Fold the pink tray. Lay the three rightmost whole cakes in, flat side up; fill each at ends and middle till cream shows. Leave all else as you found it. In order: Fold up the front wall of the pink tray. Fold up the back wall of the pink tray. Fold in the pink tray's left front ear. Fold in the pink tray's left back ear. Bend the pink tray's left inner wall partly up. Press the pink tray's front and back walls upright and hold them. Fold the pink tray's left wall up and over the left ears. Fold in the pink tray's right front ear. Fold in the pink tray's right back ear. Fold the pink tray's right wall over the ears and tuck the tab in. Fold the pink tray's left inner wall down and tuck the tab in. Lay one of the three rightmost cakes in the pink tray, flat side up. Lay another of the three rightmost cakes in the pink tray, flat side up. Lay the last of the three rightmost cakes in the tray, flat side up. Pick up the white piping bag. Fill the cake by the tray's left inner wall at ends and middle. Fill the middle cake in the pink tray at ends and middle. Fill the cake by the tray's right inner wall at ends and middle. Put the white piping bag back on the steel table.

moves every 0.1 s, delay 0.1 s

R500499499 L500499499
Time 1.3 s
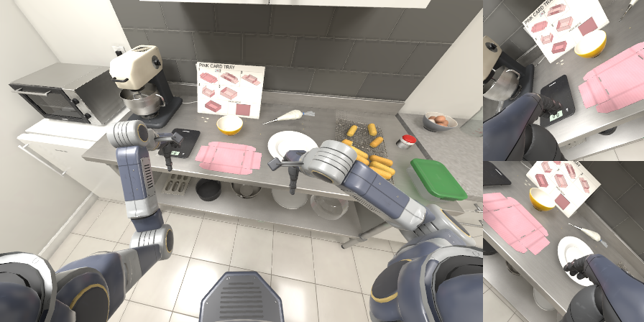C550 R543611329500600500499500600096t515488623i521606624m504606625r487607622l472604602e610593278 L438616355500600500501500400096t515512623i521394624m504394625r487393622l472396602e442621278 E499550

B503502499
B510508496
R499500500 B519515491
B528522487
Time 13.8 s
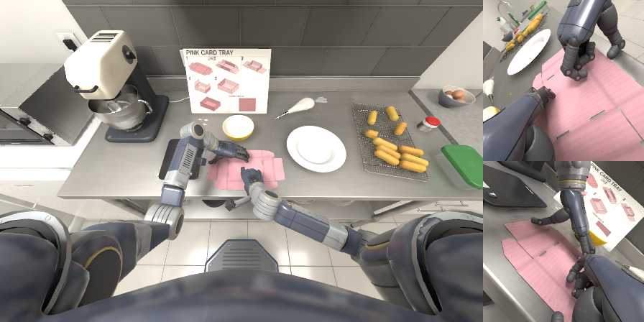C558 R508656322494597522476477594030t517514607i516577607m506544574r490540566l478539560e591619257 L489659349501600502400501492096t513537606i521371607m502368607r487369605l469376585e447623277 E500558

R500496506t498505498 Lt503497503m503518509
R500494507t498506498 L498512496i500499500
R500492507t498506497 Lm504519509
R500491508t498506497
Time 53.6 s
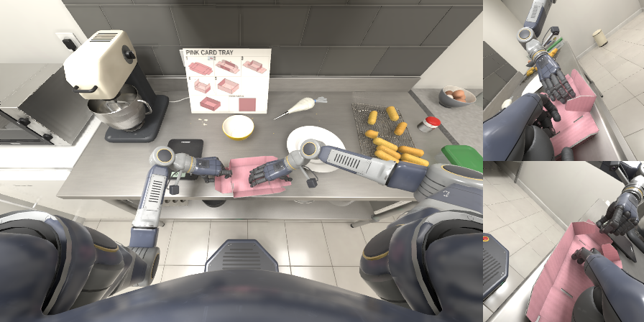C558 R534658323498600501401498486096t515463605i521629607m504630608r488631604l469625583e615580284 L482648322528596504405528489026t516481606i516424607m506456574r490460566l478461560e434627249 E500558

L511498502500500494500t500501500
L510499502501500494500
L506500502
L502499501t500501500
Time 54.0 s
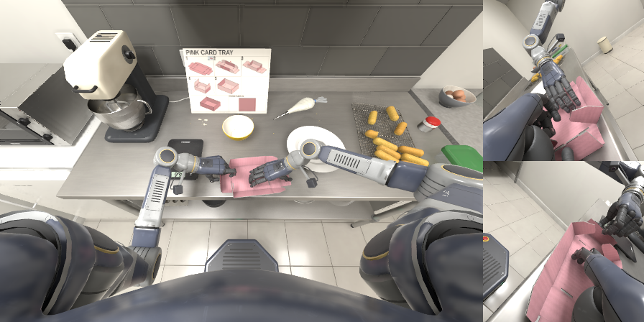C558 R534658323498600501401498486096t515463606i521629607m504631608r488631604l469625583e615580284 L488646323536593504407536490027t517482606i516424607m506456574r490460566l478461560e435628249 E500558

L496494500500500502500
L491488500499500506500
L495483501498500512500t499501500e477493517
L503483501498500516500e472489527
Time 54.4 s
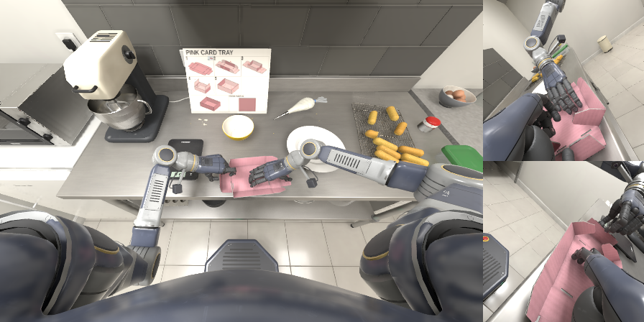C558 R534658323498600501401498486096t515463606i521629607m504631608r488631604l469625583e615580284 L486643323533594504406533489028t517483606i516424607m506456574r490460566l478461560e433627251 E500558

Rm496486508 L504489501499500511500e483492520
L501496501499500504500
hold
hold
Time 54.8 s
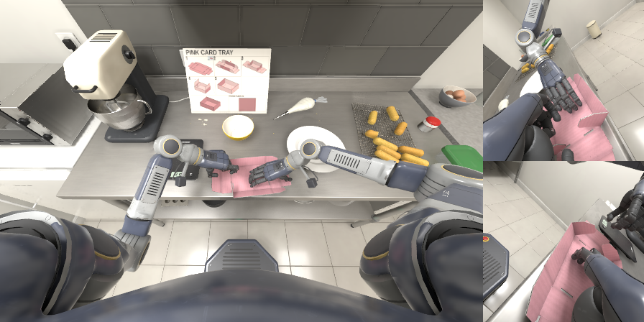C558 R534658323498600501401498486096t515463606i521629607m504630608r488631604l469625583e615580284 L487638323517599502402517489028t516483607i516424607m506456574r490460566l478461560e425624259 E500558

R502501501 L499498501500500500500t501500500
R504488501 L500496501500500501500
R512473503e507473504 L501494500
R521461502500502497500t501497498m500499500e513467495 L501493498500500501500
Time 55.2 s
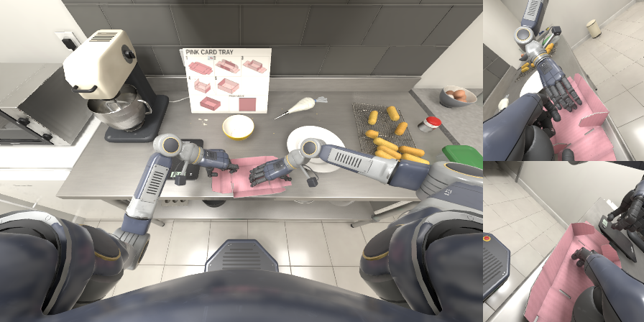C558 R535656322500600501401500486096t514468610i521629607m501622614r487631604l469625583e615577284 L487637322516599502402516489028t516483607i516424607m506456574r490460566l478461560e425623259 E500558

R526460500500508499500t501495496m502507496 L501492497500500502500
R526466500500517502500m502509495 L503493497500500502500
R515476500499527504500m503510494 L514496500500500505500
R504484499499534506500e512487472 L528501504500500508500
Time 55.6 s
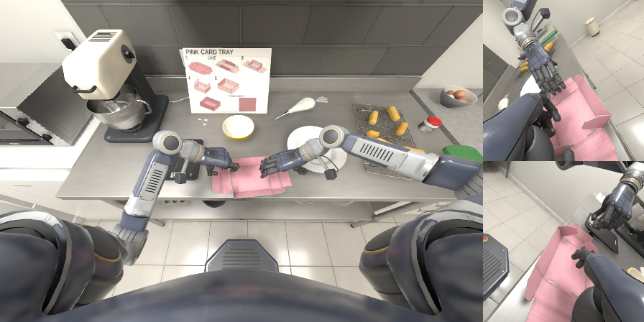C558 R545640323501600500400501499096t515465607i521629607m502624612r487631604l469625583e623566275 L488634322514599501402514489028t517483607i516424607m506456574r490460566l478461560e423622261 E500558

R497489499499536506500e510481478 L545510511499500509500
R495491499499536506500e504466493 L554519515499500508500
R494493498500530505500e500463503 L538527510500500505500
R493495497500522505500e501488498 L515532502
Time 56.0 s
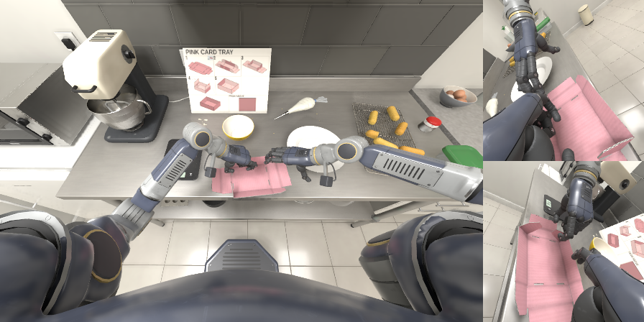C558 R545634323492600501414493550096t515464606i521629607m504630608r487631604l469625583e627556266 L505638326501600500401501489028t517483607i516424607m506456574r490460566l478461560e426616279 E500558

R490496495500518505500e504527483 L503534499e503506492
R490497495500519504500e503554472 L500533499e504507487
R488499497501522503500 L500526499
R485501498503525503500e482580472 L500520499500500500500
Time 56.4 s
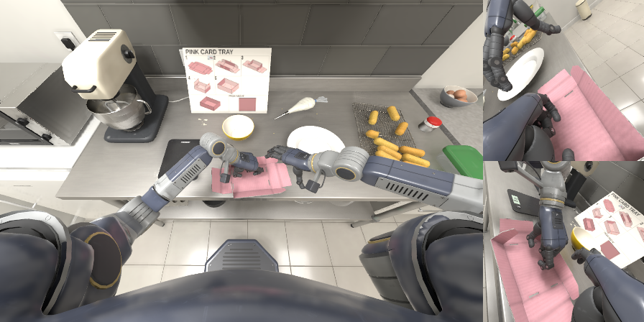C558 R541633322486599504434488574096t515464606i521629607m504630608r487631604l469625583e629563259 L509653327499600500401499489028t517483607i516424607m506456574r490460566l478461560e429618277 E500558

R482501499503528504500e475570483 L499515500
R478500498503530504500e469559498 L499511499
R477500497503530504500e467549511 L498511499
R485500499503520503500e477529513 Lt499500500
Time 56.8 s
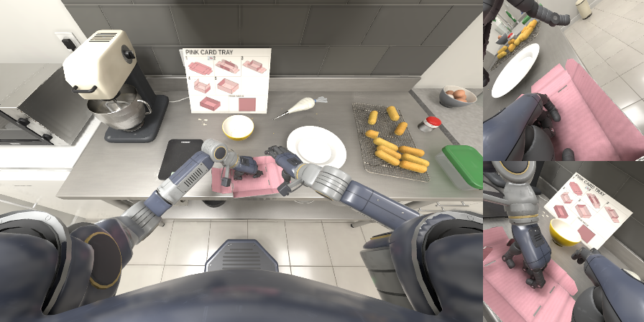C558 R534633322483598512465483592096t515464606i521629607m504630608r487631604l469625583e618594252 L509658328499600500401499489028t517483606i516424607m506456574r490460566l478461560e429620275 E500558

L499511499
R500501501500501500500 Li500501502
hold
hold
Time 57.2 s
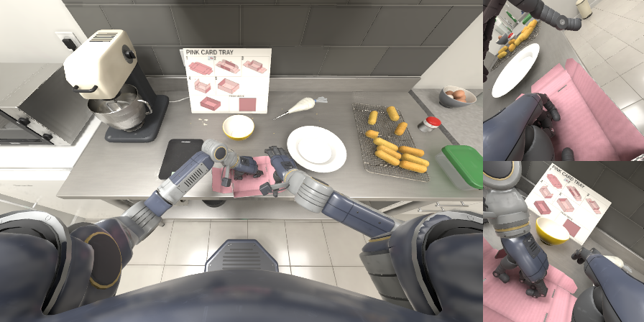C558 R530633322483597519489479597096t515464606i521629607m504630608r487631604l469625583e613602255 L510658328500600501401500489027t516482606i516423606m506456574r490460566l478461560e430620275 E500558

hold
Lt499501501
Li499501503
R501500502
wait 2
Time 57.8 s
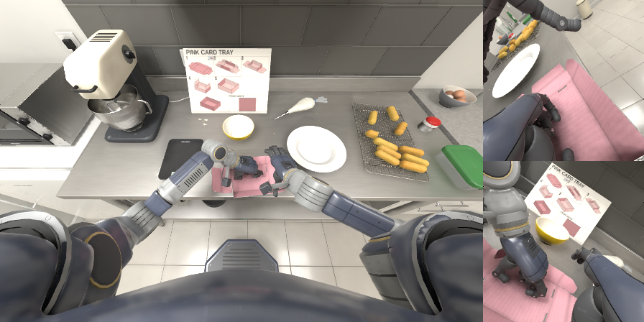C558 R530633322483597519489479597096t515464606i521629607m504630608r487631604l469625583e613602255 L510658328500600501401500488028t516483607i516424607m506456574r490460566l478461560e430620275 E500558

hold
Rt505502505i504503499m500496506r496499503l492500500
Ri505507496r496500502
Rt505502504i504507495r497501501
Rt498503504i502506495m500502502r499503499
Ri501505496r500504499
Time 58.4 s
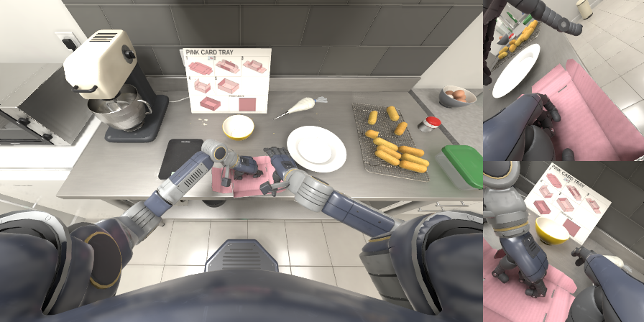C558 R530633322483597519489479597096t520466611i525635604m504627614r484631606l461625583e613602255 L510658328500600501401500488028t516483607i516424607m506456574r490460566l478461560e430620275 E500558

Rm500504500r500504498
Rt499497498i501503498m500505499r500504498 Li500499503
Ri500503497m500505498r499504497 Lt499500500
Rm500505498r499504497 Li499499503
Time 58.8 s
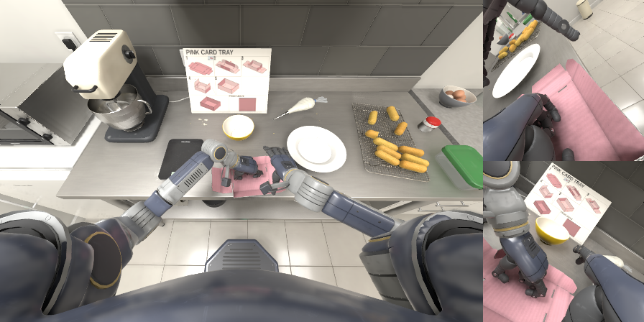C558 R530633322483597519489479597096t517471616i527641599m504633614r483637604l461625583e613602255 L510658328500600501401500488028t516483607i516424607m506456574r490460566l478461560e430620275 E500558

Rm500505498r499504497
Rm500504499
Rm500504499r500503497
R500503500m500504498r500503497 Lt498500500
R497519497502501500500m500505498
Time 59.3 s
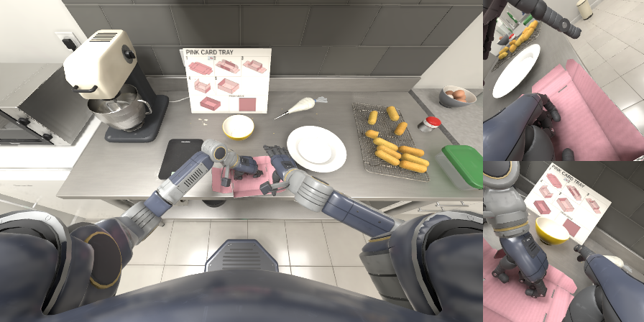C558 R530633322483597519489479597096t517469614i526643597m504641611r482643599l461625583e613602255 L510658328500600501401500489028t516483606i516424607m506456574r490460566l478461560e430620275 E500558

R495534494504501500500m500505497
R496535495506500500500m500504497
R498527498506500501500m500505496
R499515504 Li499498503
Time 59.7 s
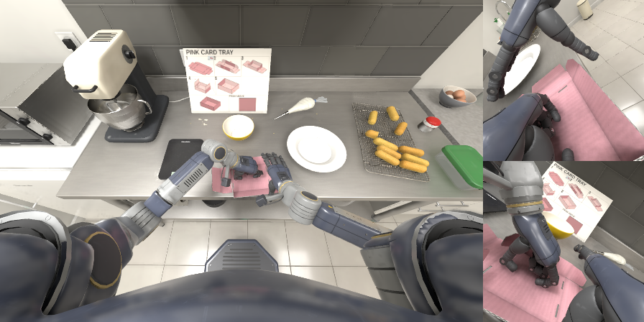C558 R528646321484595526490472596096t517469614i526643597m504646607r482645597l461625583e611604249 L510658328500600501401501488028t516483606i516424607m506456574r490460566l478461560e430620275 E500558

R499504509m500503498
R499497510m500503498
R499494510m500503497
R499493510
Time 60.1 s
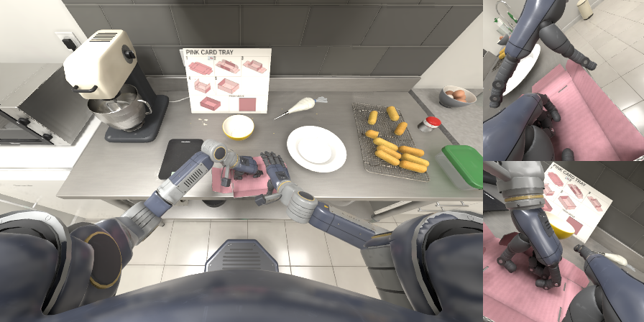C558 R528647324483595527490471595096t517469614i526643597m504652604r482645597l461625583e610605249 L510658328501600501401501488028t516483606i516424607m506456574r490460566l478461560e430620275 E500558

R499494510
R499496510
R499498511499500500500
R500503513493500499500
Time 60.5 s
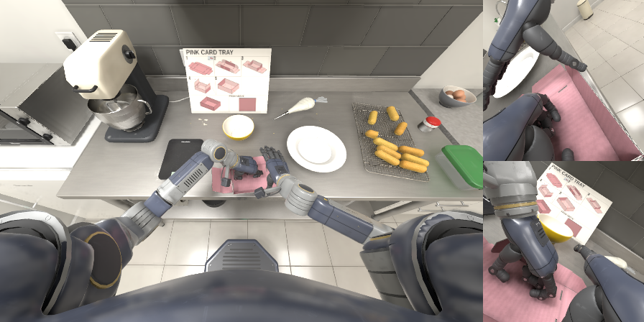C558 R527644328483595527490471595096t517468614i526643597m504653602r482645597l461625583e609606252 L510658328501600501401501488028t516483606i516424607m506456574r490460566l478461560e430620275 E500558

R500508514486500498500t499501501
R499509510484500498500t499502501
R499509505485500498500
R500509502488500499500t499499499 Li499497503
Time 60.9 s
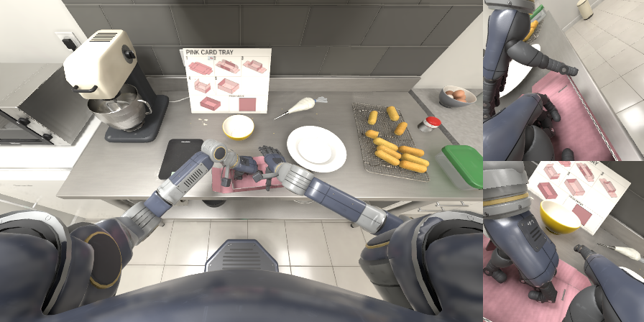C558 R527647331485599507489492599096t517470615i526643597m504653602r482645597l461625583e607606262 L510658328501600501401501488028t516483606i516424607m506456574r490460566l478461560e430620275 E500558

R500508500491500499500t496500500
R500507499493500499500t493502501
R500505499496500500500t493503501
R501504500498500500500t492504500 Li499497504
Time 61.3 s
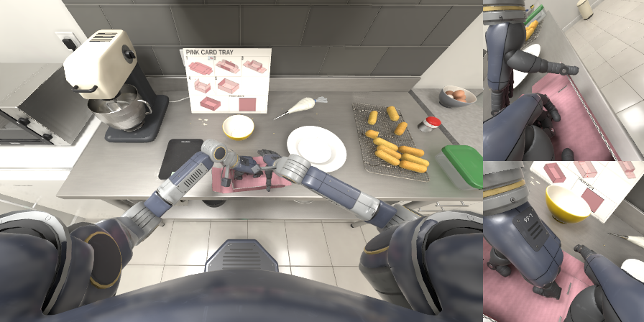C558 R527650331487599493489506599096t513470615i526643597m504653602r482645597l461625583e605605269 L510658328501600501401501488028t516483606i516424607m506456574r490460566l478461560e430620275 E500558

hold
Rt501501501
Rt506498501
Rt504498500i499495506m500492508r501495506
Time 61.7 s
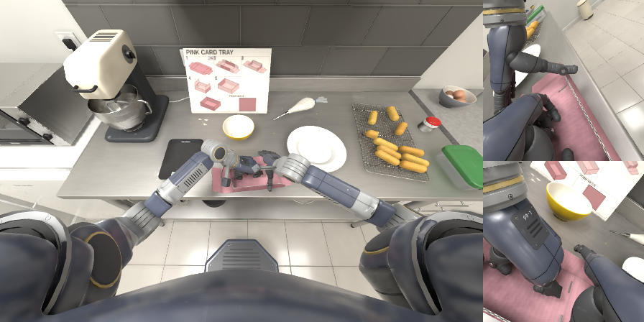C558 R527651331487599491490507599096t510471614i526643597m504653602r482645597l461625583e605605269 L510658328501600501401501488028t516483606i516424607m506456574r490460566l478461560e430620275 E500558

Rt509499500i498496506m500487512
R499500500t513498499i497496505m500487511
Rt513499500i498488510m499486510 Lt499500501
Rt512507504i499488510m499486509
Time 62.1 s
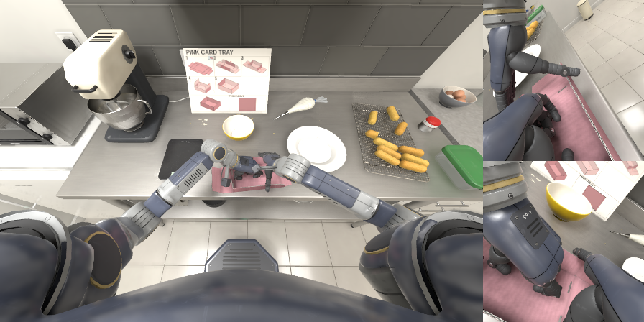C558 R527651331487599492489507599096t522470615i524638603m504640613r483640603l461625583e605605269 L510658328501600501401501488028t516483606i516424607m506456574r490460566l478461560e430620275 E500558

Rt503507504i499487510m499485509
Ri499487508m499485507
Ri499486508m500484507
Ri499486507m501484505
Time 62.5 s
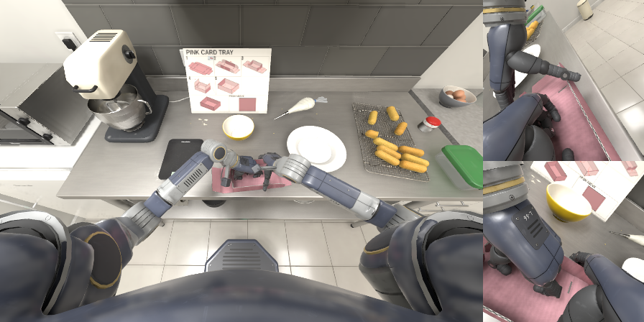C558 R527651330486599492489507599096t528476618i523622615m503622624r483640603l461625583e605605269 L510658328501600501401501488028t516483607i516424608m506456574r490460566l478461560e430620275 E500558

Ri499486506m501484504 Li499496503
Ri499485505m501484503
hold
Ri499485505m501486503
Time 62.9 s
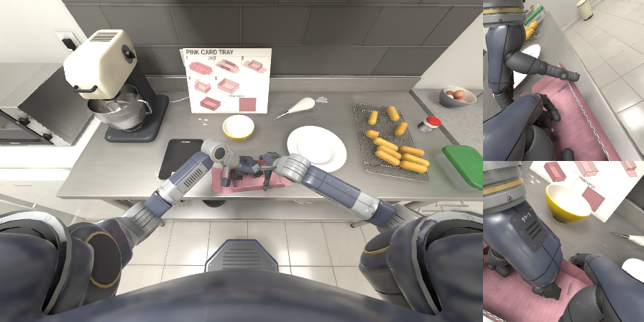C558 R527650331486599492489506599096t528474617i522614619m503612627r483640603l461625583e605605269 L510658328501600500401501489027t516482607i516423607m506456574r490460566l478461560e430620275 E500558

Ri499485504m501484503 L499510499t498501500
R500503497i499485504 L499499499
Re501498502 L497485499
R500504496t499507503i499488503 L486465498t501500500
Rt498508504m501488502 L471453494i500502499
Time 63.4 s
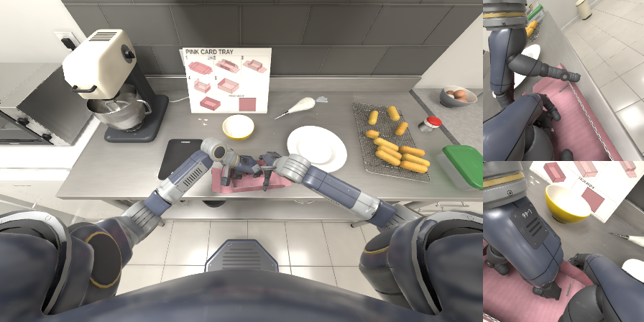C558 R527650331486599493489505599096t529472616i522608620m504609628r483640603l461625583e605605268 L509655327500600500401500489030t514483607i515420610m506456574r490460566l478461560e429619275 E500558

R500505496 L453459492500500499500i501503497
L440474490i501503497e480502474
L436498488500501497500e488508458
L442519488500501495500e501513451
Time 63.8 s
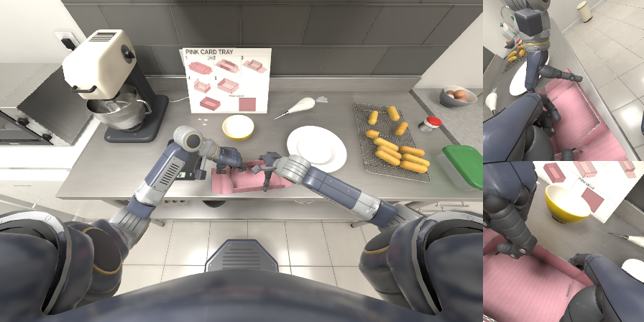C558 R527651331486599493489505599096t528471615i522608620m504608628r483640603l461625583e606605268 L491639325501600501401501489028t516483607i516423608m506456574r490460566l478461560e422619269 E500558

L465528492500500496500e509512465
L487527497e510507483
L498517499
hold
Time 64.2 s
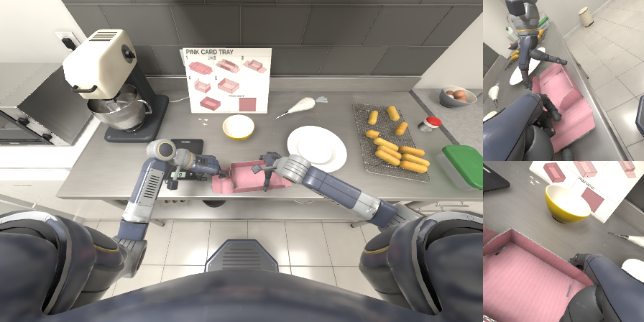C558 R527651331486599493489505599096t528471615i522608620m504608628r483640603l461625583e606605268 L475649322506600501401506489028t516483607i516423607m506456574r490460566l478461560e425624253 E500558

hold
hold
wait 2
L500499498
hold
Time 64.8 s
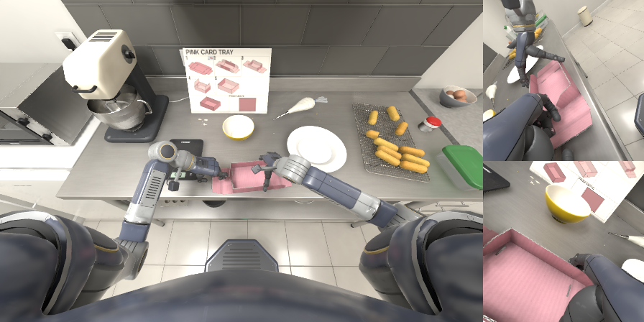C558 R527651331486599493489505599096t528471615i522608620m504608628r483640603l461625583e606605268 L475650322506600501401506489028t516483607i516423607m506456574r490460566l478461560e426624253 E500558

hold
hold
L501512499500501495500
L502522498501501492500
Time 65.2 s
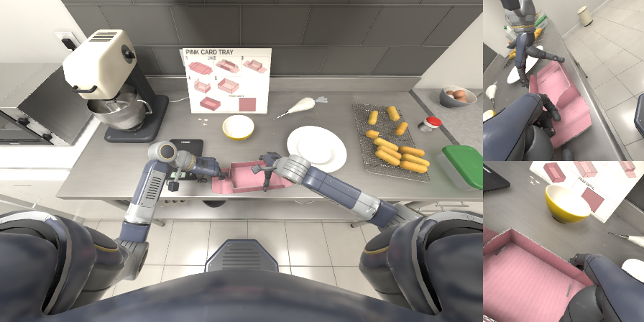C558 R527651331486599493489505599096t528471615i522608620m504608628r483640603l461625583e606605268 L475650322507600501401507489028t516483607i516423607m506456574r490460566l478461560e426625253 E500558

L503518498501500494500
L504509499
L506504500
L510501500
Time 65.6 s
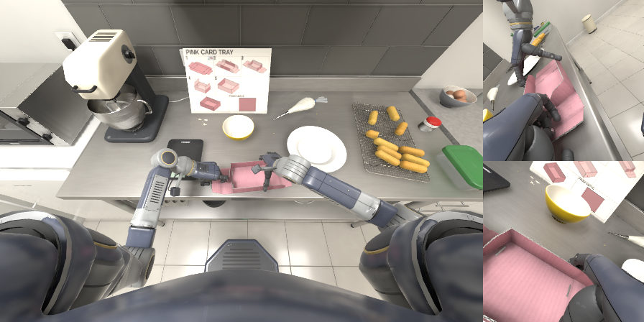C558 R527651331486599493489505599096t528471615i522608620m504608628r483640603l461625583e606605268 L476657322514599502402514490028t516483606i516423607m506456574r490460566l478461560e431626248 E500558

L511500500500500499500
L510498500500500498500
L507494500500500496500
L505490500501500494500
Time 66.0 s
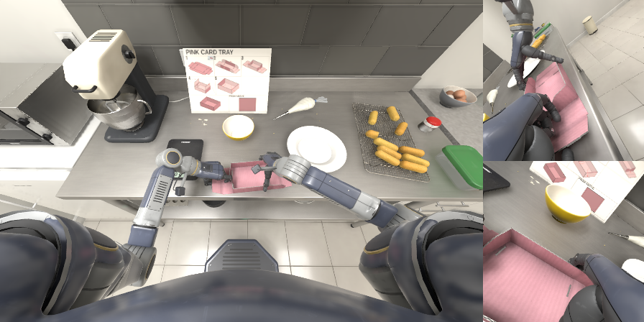C558 R527651331486599493489505599096t528471615i522608620m504608628r483640603l461625583e606605268 L481657322516599502402516490027t516483607i517425607m506456574r490460566l478461560e431626249 E500558

L504488500501500493500
L503488499501500493500
L504487499501500493500
L507485500501500493500
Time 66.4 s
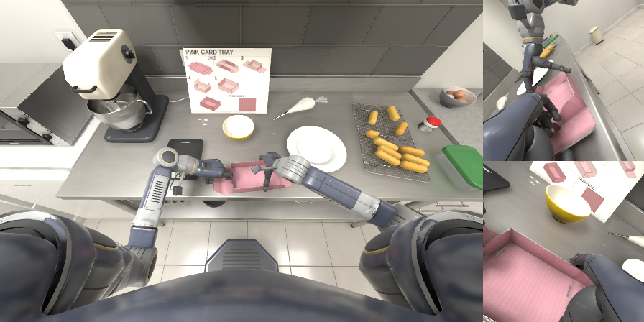C558 R527651331486599493489505599096t528471615i522608620m504608628r483640603l461625583e606605268 L483652322526596503404526490028t516483607i516423607m506456574r490460566l478461560e432627249 E500558

L509484501501500494500
L511483501500500496500
L514485500500500498500
L516488500
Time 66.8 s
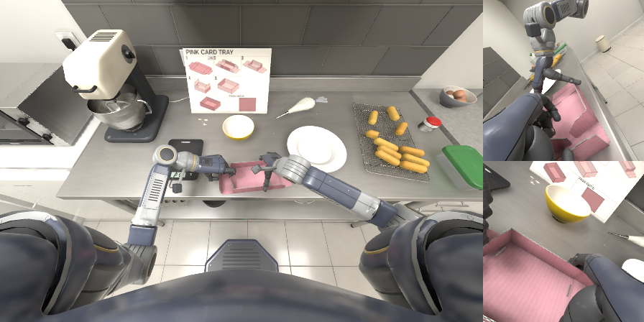C558 R527651331486599493489505599096t528471615i522608620m504608628r483640603l461625583e606605268 L487644323534594503406534490028t516483607i516423607m506456574r490460566l478461560e432627250 E500558

L517490501500500501500e491496511
L518492502500500504500
L518494501500500505500
L517496501499500506500
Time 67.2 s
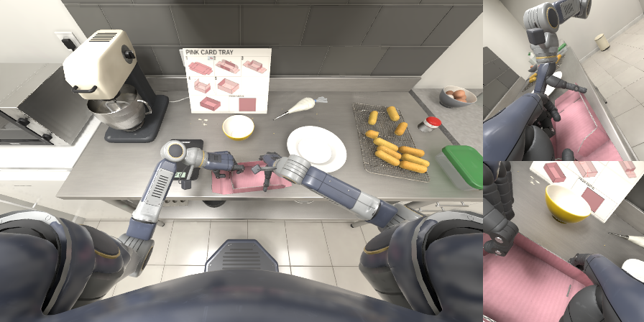C558 R527651331486599493489505599096t528471615i522608620m504608628r483640603l461625583e606605268 L495641323530595503405530490028t516483607i516423607m506456574r490460566l478461560e428625255 E500558

L516499501499500507500
L514500501500500506500
L509500500500500504500
L505499500500500503500
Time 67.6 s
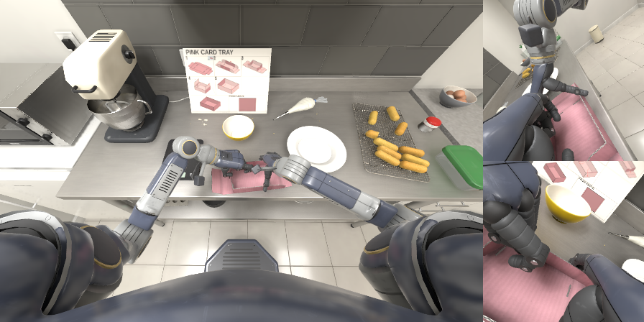C558 R527651331486599493489505599096t528471615i522608620m504608628r483640603l461625583e606605268 L501640324521598502403522490028t516483607i516423607m506456574r490460566l478461560e426623263 E500558

L503496500500499505500
L502492499499500507500
L496487499499500508500
L487483498500500507500
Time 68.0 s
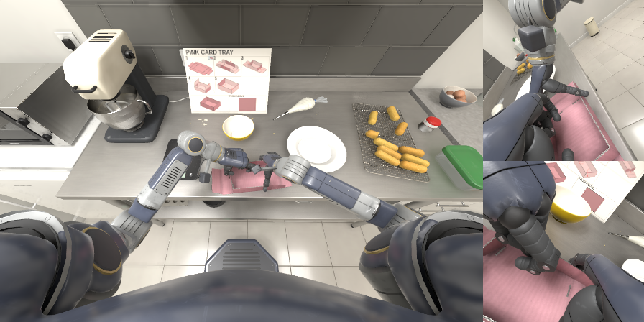C558 R527651331486599493489505599096t528471615i522608620m504608628r483640603l461625583e606605268 L502638324512599501401512490028t516483607i516423607m506456574r490460566l478461560e424620269 E500558

L473484496500500504500
L460488495500500500500e486500485
L454494494500500495500e489505471
L454500495500500490500
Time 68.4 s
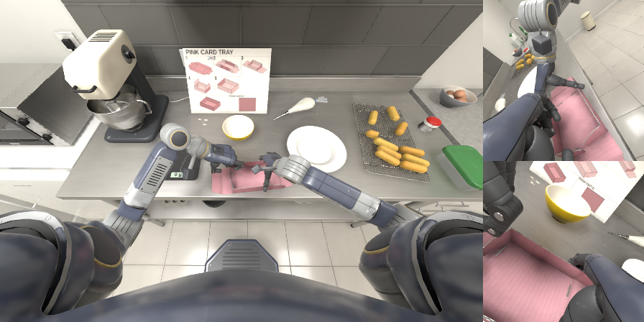C558 R527651330486599493489505599096t528471615i522608620m504608628r483640603l461625583e606605268 L488632323509600502401509490028t516483607i516423607m506456574r490460566l478461560e420618269 E500558

L456504498501500484500
L462505501502501480500
L477503501502501486500
L493502500500500495500
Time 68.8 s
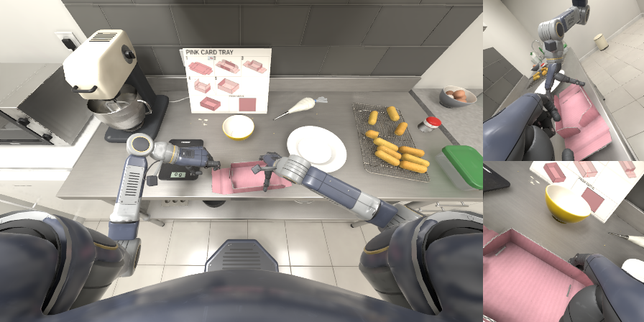C558 R527651331486599493489505599096t528471615i522608620m504608628r483640603l461625583e606605268 L472633323533594504406533490028t516483607i516423607m506456574r490460566l478461560e422623253 E500558

L500501500
hold
L502500500500500501500
L512503502500500504500
